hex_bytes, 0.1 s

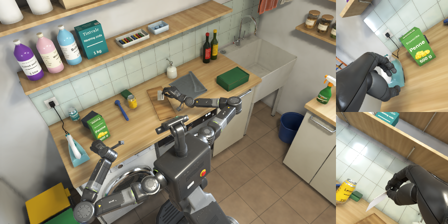R -120 1208 1368, -71 49 51, -40 -87 29, 0, tips 15 45 123, 24 53 124, 6 52 124, -10 43 56, -22 42 51. L -512 1209 886, -29 91 30, 63 42 -65, 30, tips 15 -24 124, 24 -69 125, 6 -69 125, -10 -40 66, -21 -39 60. Base. Camera 1401, -5 72 70, 100 8 0

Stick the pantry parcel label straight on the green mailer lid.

7FA7FE804800800800FFF8008008008008008008008008008008008008008008008067FD802800800800AF68008008008008008008008008008008008008008008007936A4802
